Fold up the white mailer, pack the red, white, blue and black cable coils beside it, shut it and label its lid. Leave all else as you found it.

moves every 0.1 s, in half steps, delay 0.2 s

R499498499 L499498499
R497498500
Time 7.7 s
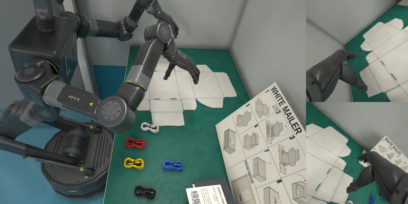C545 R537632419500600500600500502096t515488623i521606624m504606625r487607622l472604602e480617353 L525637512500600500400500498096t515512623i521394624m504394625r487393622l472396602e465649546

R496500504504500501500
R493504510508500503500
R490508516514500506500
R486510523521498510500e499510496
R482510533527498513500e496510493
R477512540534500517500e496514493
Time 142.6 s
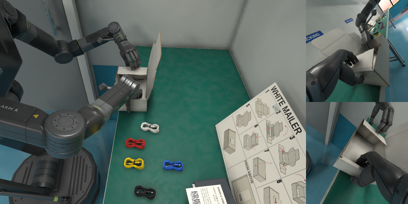C545 R483677419500600494506506600037t515520624i521573625m504573625r487573621l472575609e452610330 L481661471531586459460551576050t516485624i520420625m504420625r488420621l473417611e390654491

Ri500509502 L501532493542520483500t500496500i500498500r500505500
L501530496542516477500r500505500
L503532497542514475500t500495499i500505500m500503500r500501500
L503536497541512473500r500501500
L503536500538512473500t500496500
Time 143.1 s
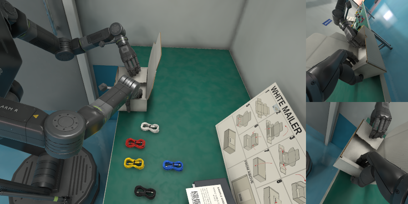C545 R483677419500600494506506600038t515520624i521573626m504573625r487573621l472575609e452610330 L482668470537591483481525595045t515480624i521420625m504421625r488428621l472409609e391652493

L501522504523510480500t501497500i500504500m500502500
Ri500509501 L501510507507508487500t501497500i500504500m500502500
L501502510494508492500t500496500i500505500m500503500r500501500
Ri500509500 L501500510492508492500m500503500
L500498511492508492500t500496499i500506499m500503500
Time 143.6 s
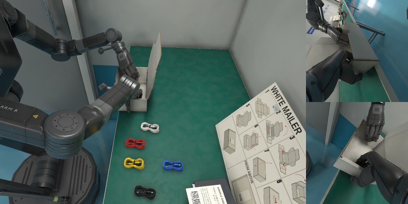C545 R483677419500600494506506600038t515520624i521573626m504573625r487573621l472575609e452610330 L483673470553585500493504600036t515476624i521425625m504425625r488428621l472409609e387653494

L500498511493508493500t500495499i500507499m500503500r500501500
Lt501494499i500508499m500504500
L500498503497502497500t500494499i500508499r500501500l500501500
Lt500494498i499508498m500504499r500501500
Lt500493498i499510498m500505499r500501500
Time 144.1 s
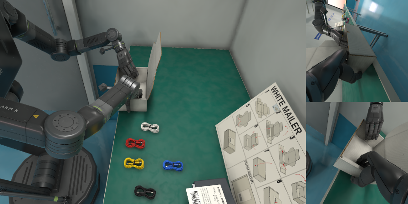C545 R483677419500600494506506600038t515520624i521573625m504573625r487573621l472575609e452610330 L483674472557582492500511599025t516469623i521428625m504429625r488430621l472409609e385654495

R500500500500500500500 L500500500t501492498r500502500l500502500
Ri501508502 Lt501491498i500510498
Lt501489497m500504499r500502500
L499498499t501487496i500510498r500502500l500502500
Ri500502500 Lt502486496i500511498m500505499
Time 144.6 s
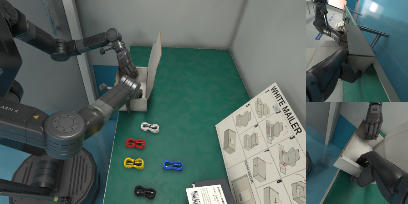C545 R484677419499600495506505600040t515520624i521578626m504573625r487573621l472575609e452610329 L483674472558581491499511599021t515468623i521431625m504432625r488432621l472412609e385654495

Ri500501500 Lt502485495i499512497r500502500l500502500
R497512497496500499500 L497498500499502499500t502484494i499513497m500506498r500502499l500502500
R497522494493500499500i499500500 L497498503496506496500t502482494r500503499
R497526492492500500500i500500499 L497498503496506496500t502481493i500514496m500506498l500502500
Ri499500500
R497526489t500503500i500496500m500499500 Lt502480492i500516495m500508497l500502500
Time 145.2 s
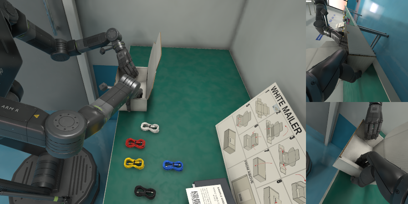C545 R484677419500600494506506600039t515520624i521576626m504573625r487573621l472575609e452610330 L483674472558580489501512599020t515467623i521431625m504432625r488434621l472416609e385654495

Rt500507500i500494500m500498500r500495500l500495500
Lt502478491i499517495l500502500
Rt500507499i500494500
Rt500509498i499492499m500499499r500498500l500498500 Lt503476490i499518495m501509497l500502500
Rm500498499
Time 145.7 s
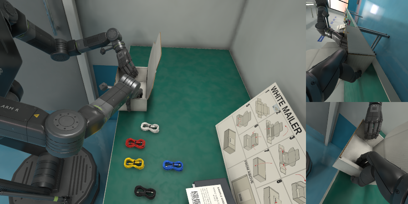C545 R484677420499600494506506600037t515522624i521576625m504572625r487570621l472572609e452610330 L483674473559580488503513599019t515466623i521431625m503433625r488434621l472419609e385654495

Lt503474489i500520494m501510497r500503499l500503500
Rt501507499i500493500m500500501 Lt503473488
Rt501506499 Lt503472487i500519494m500509497l500503500
Rt501505499i500494500 Lt503471487i499518494m500509497r500503500l500503500
Rt500504500i500495500m500501500 Lt503471486i499518494m500509497
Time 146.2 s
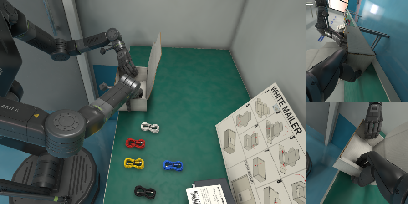C545 R483677420499600494506506600036t515522624i521575625m504570624r487568621l472570609e452610330 L483674473559580488502513599014t516464622i521435625m504435625r487436621l472422609e385654495

Rt500503500 Lt503470485i499518494m501509497r500503500l500503500
Rt500502500i500496500 Lt503470484m501509497r501504499l501503500
Rm500501500 Lt503470484i499515494m500508497
Rt500502500i499497501 Lt503469483m500508497l500503500
L500496492
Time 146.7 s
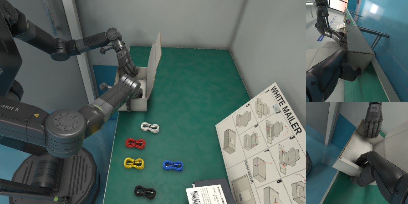C545 R484677420499600494506506600037t515520624i521575625m504571625r487568621l472570609e452610330 L483674474559580488502513599004t516460622i522442624m505440624r488438621l472426609e385654495

Ll500502500
Rm500501500 Ll500502500
hold
Rt500502500i500498500
Ll500502500
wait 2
Rt500503499i500497500 L500508492501498499500r500503499l500502500
L500518489506496500500
Rt501504499 L500530489507494501500
Rt501506499i500495500m500499500 L500540489508494503500l501502500
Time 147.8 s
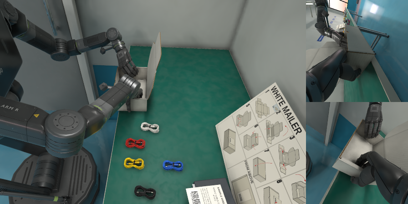C545 R483677420499600494506506600039t515520625i521575625m504573625r487568621l472570609e452610330 L483674474559580489502513599004t516460622i522442624m504441624r488439621l472432609e385654495

Rt501509499i500493500m500498500 L503550489510494504500t505470484i498517493
Rt501509499 L503556489510494504500
Rt501508499 L503556489507496504500m500509496l500502500
Rt501505499i500493500
Rt501503500i500494500m500501500
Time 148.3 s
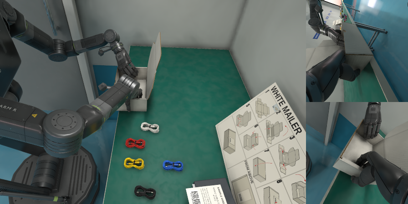C545 R483677419500600494506506600036t514522624i521576625m504571625r487568621l472570609e452610330 L483675474561580498496506600003t512459621i521442624m504440624r488438621l473435609e383654495

Rt501502500i500495500
Rt501502500 Ll500502500
Rt501501500i501496500m500501500 L504540490507498504500t507477489i499513495m501507498r500502500l500501500
L506522489513494504500t506482492i499510496m501505498r500501500l500501500
Rt501501500 L507508487516490504500t506485495i500508497m501504499l500501500
Ri500497500 L506500489513492501500t506487496i500507498m501503499
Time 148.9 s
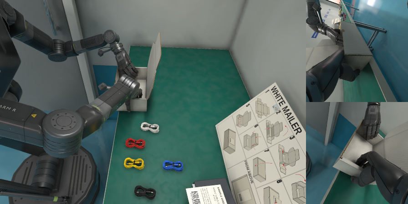C545 R483677419500600494506506600037t514521624i520575625m504572625r487568621l472570609e452611331 L483676473560580500495504600003t511460621i521442624m503440624r488439621l473437609e383655494

L504498490508494500500t505488497i500505499
Rt500503499i500497500 L504498493t504489497i500504499m500501500l500501500
Rt500504499i500496500 L504500493t503490497i500503499
Rt500505499m500499500
Rt501507499i500494500
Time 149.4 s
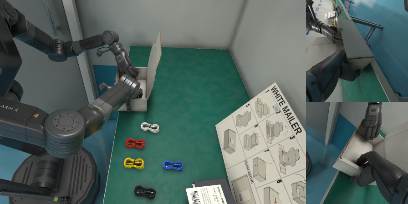C545 R483677419500600494506506600038t515520624i521575625m504572625r487568621l472570609e452610330 L483675473558581510489496599006t513462623i521443624m505441624r488439621l473438609e383655495

R500520489t501508499 Lt503487495i500505498m500502499l500501500
R500500489t500500501i500501502m500506501r500508502l499507501 Lt504478490i499510496m500505498r500501500
R499472490t500484502i500512502m500519502r500517502l500517500 Lt505473487i499513495m500506498r500502500l500502500
R496440493t500474500i500523500m500522501r500524501l500524497 Lt505472486i499514494m500507497
R494414497t500476499i500522499m500521499r500519500l500522494e508446489 L503500497t505473487m500508497r500503499
R490410487499510499500m500513498r500517498 L513500499r500503499l501502499
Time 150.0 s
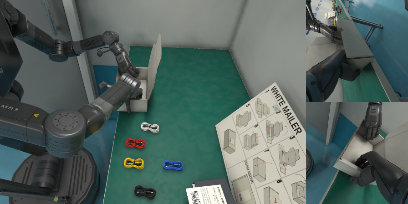C545 R483674418499600491506509599054t515513626i521582627m504583627r487579623l472582610e452609330 L484675472558581510489496599004t512461622i521442624m504441624r488439621l472440609e383655495

R490418473499522499500t500494499l500507497 L531500497
R492444452500542500500m500502500 L554500497500498500500m501508497
R493468436500556500500 L571500497500496500500
R492482424500566500500 L579500497
R492484424500568500500 L575500496503496500500i499515494l500500501
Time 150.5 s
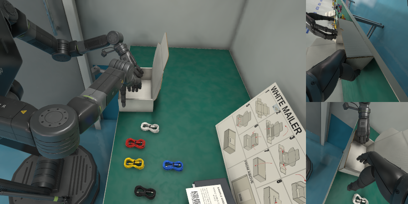C545 R482656412499600491525509596091t515494624i521600626m504600625r487600621l472601604e453597322 L491675472558581510489496599004t512461622i521442624m504441624r487440621l473441609e388653493

R492484424501568501500 L554500497
R490484431501564501500e477484446 L530500499500498500500
R493488453500544500500 L511500500t504473487l500502499
R496494479500520500500
R499498496499506501500
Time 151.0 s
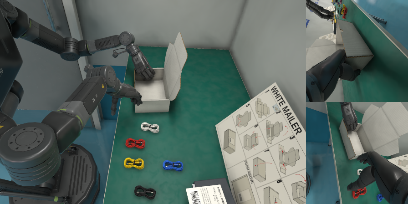C545 R480653395494600494571509570091t515493624i521600626m504600625r487601621l472601604e447592305 L505675472557581511487496599004t512460622i520442624m504441625r487440621l473441610e402648489

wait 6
R497500500
hold
hold
R503494475501530496500 Lt501486494i501508497m500504498r500501500l501500500
R509490449501562493500 Lt501500500i500501500m500501500r500501500l501500500
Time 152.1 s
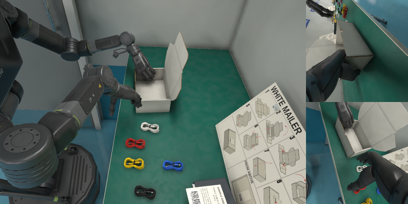C545 R480653393493600493575509566091t515493624i521600626m504600625r487601621l472601604e446591304 L505675472557581511487496599004t512460622i519442624m504441625r487440621l472441609e402648489

R518488434503582492500 Lt500501500i500499500m500499500r500499500l500499500
R523494438503584492500e494504489 L499496501t500501500i499498500m500498500r500498500l499498500
R523514449503582492500e504512510 L499470501t500501500i499498500m500497500r500497500l499497500
R518534462500578492500e513524527 L499438501t500502500i500497500m500497500r500497500l500497500
R511546477500560494500e514530531 L499416501t501512501i500490500m500492500r500491500l500491500
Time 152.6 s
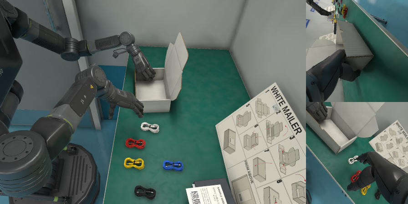C545 R483651383496600498597504526091t515493624i521600626m504600625r487601621l472601604e444592300 L505675472557581511487496599008t512463623i520440625m504439625r487439621l473440609e402648489

R506542489501538496500 L497414500499496501500t502518501i501485500m500487500r500486500l500486500
R501526496 L492412503489476506500t502521501i501482500m500484500r500486501l500484500e511488503
R499510499499506499500 L483412511476454510500t502519501i501483501m500483501r500486501l500482500e503498500
L475414523466436514500i501490500m500489500r500489500e496504499
L469418534463428517500m500494500e496504501
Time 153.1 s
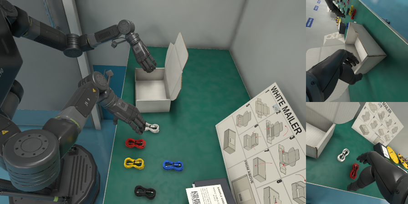C545 R486660377500600500598500482091t515493624i521600626m504600625r487601621l472601604e446598305 L504658473556582513481498598039t514479624i520425625m504426625r487425621l472425609e405644491

L466422542462424518500l500498500
L463426548460424520500
L462430552459424518500
L460436554459424518500
L459446558460424520500
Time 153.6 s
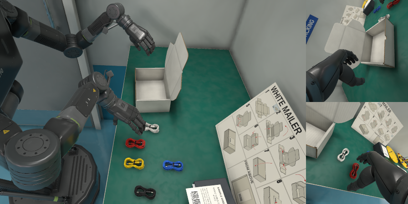C545 R486660377500600499598500482091t515493624i521600626m504600625r487601621l472601604e447598305 L496639481535593513429517568062t515492625i521415625m504415625r487414621l472412609e404645492

L460460557465430518500e510492499
L472476540476452513500
hold
hold
hold
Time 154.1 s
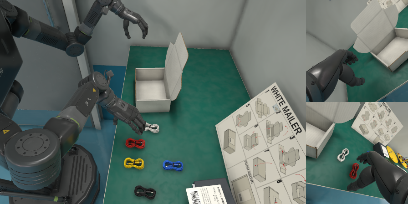C545 R486660378500600499598500482091t515493624i521600626m504600625r487601621l472601604e447598305 L487628494518598498402518513062t515492625i521415625m504415625r487414621l472412609e406643492

L499498499
hold
L496496499
L494496497
hold
hold
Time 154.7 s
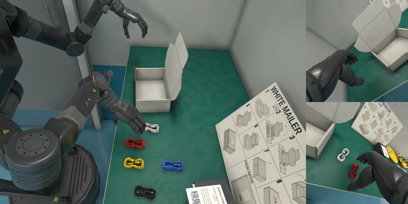C545 R486660378500600499598500482091t515493624i521600626m504600625r487601621l472601604e447598305 L487628494517599498402517511062t515492625i521415625m504415625r487414621l472412609e406643492

hold
B504502500
B515506500
B529512500
B540517500
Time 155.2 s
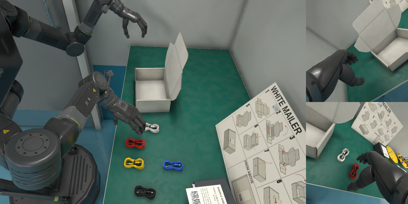C545 R487660378500600499598499482091t515493624i521600626m504600625r487601621l472601604e447598306 L487627494517598498402517511062t515492625i521415625m504415625r487414621l472412609e406643492

B544519500
B541518500
B530513501
B514506501
hold
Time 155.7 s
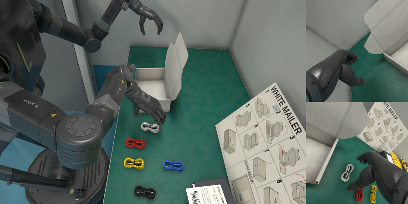C545 R508661390500600499598500482091t515493624i521600626m504600625r487601621l472601604e465598317 L508629507516599498402517511062t515492625i521415625m504415625r487414621l472412609e424643503

hold
hold
hold
hold
hold
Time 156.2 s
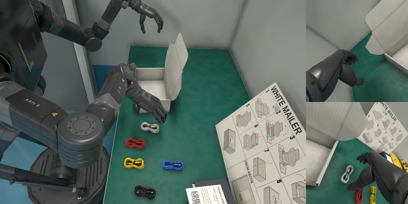C545 R507660390501600499598499482091t515493624i521600626m504600625r487601621l472601604e468598318 L507627506518598498402518511062t515492625i521415625m504415625r487414621l472412609e427643505

hold
hold
hold
hold
R499530496500506500500
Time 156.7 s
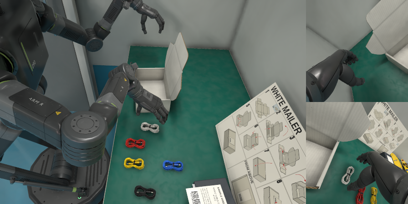C545 R508660391500600499598500482091t515493624i521600626m504600625r487601621l472601604e469598319 L508628507517598498402517511062t515492625i521415625m504415625r487414621l472412609e427643505

R497560494503512500500
R494576494503514500500
R497566494501510499500
R496544496500506500500e500520508
R497522497500502500500
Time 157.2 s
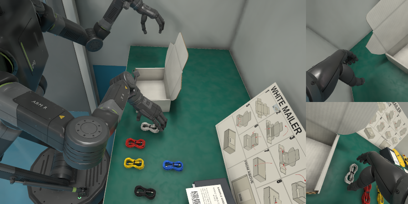C545 R508671390500600500597500475091t515493624i521600626m504600625r487601621l472601604e468603320 L508628507517599498402517511062t515492625i521415625m504415625r487414621l472412609e427643505

hold
hold
hold
R499506499t500504500i500498500m500498500r500497500l500498501
R499512499t500509500i500492500m500492500r500491500l500494503
Rt500513500i500489500m500488500r500487500l500491504
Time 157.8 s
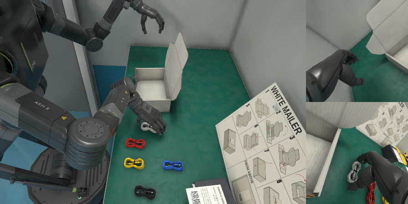C545 R507676390500600500597500474091t515493624i521600626m504600625r487601621l472601604e468606321 L508628507517599498402517511062t515492625i521415625m504415625r487414621l472412609e427643505

Rt500512500i500490500m500488500r500487500l500491504
Rt500502500i500490500m500494500r500494500l500490502
R497500500t500505501i500501500m500500499r500499500l500497501
Rt500511501i500501500r500502500
Rt500517500i499500500m501500500
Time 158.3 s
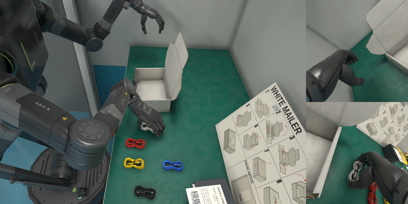C545 R507677390500600500597500474073t515502624i521589626m504590626r487586621l472589609e468607321 L508628507517599498402517511062t515492625i521415625m504415625r487414621l472412609e427643505

Rt500513500i500496500m500497500
Ri500494501m500494501
Rt501509500i500493501m500493500
Rr500499500
R499498499
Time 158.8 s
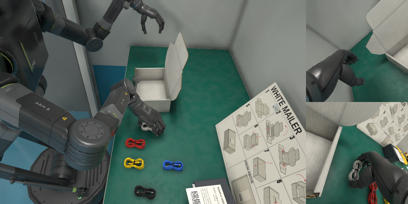C545 R507677390500600500597500474072t515506625i521592626m504593625r487587621l473588610e468607321 L508628507517599498402517511062t515492625i521415625m504415625r487414621l472412609e427643505

R499484499
R499458499
R497422511500496500500
R493390533500490500500e514444508
R489380565500482500500e524438535
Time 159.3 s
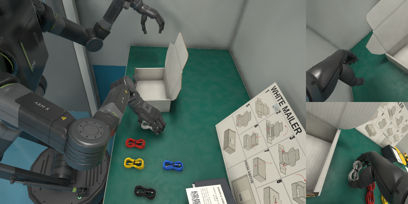C545 R507673390500600500597500474072t516505625i521591626m504593625r487587621l473588610e468606321 L508628507517599498402517511062t515492625i521415625m504415625r487414621l472412609e427643505

R486392599500478500500e532446567
R486420624500476500500t499511500e534466593
R487444640500476500500e531476613
R489466650500474500500e524486623
R490486651500474500500e515496629
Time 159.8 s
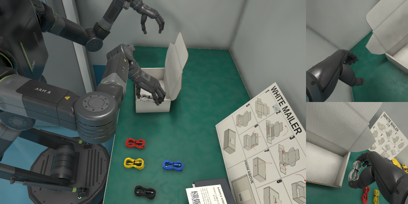C545 R505649410500600500599500490072t515505625i521591626m504593625r487587621l472588610e474594331 L508628507517599498402517511062t515492625i521415625m504415625r487414621l472412609e427643505

R490508651501478499500e504510634
R493526648501486499500e493520637
R496554632e480542627
R501586609501498499500e469574610
R503602574e465590578
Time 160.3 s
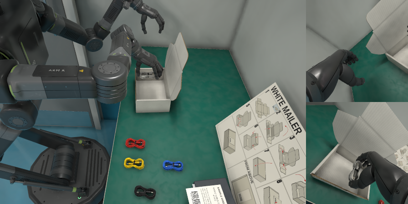C545 R503650447500600499600500506072t515505625i521591626m504593625r487587621l473588610e477594363 L508628507517599498402517511062t515492625i521415625m504415625r487414621l472412609e427643505

R503598537e469588542
R503578508
R501554496501500499500
R499536496
R497530497
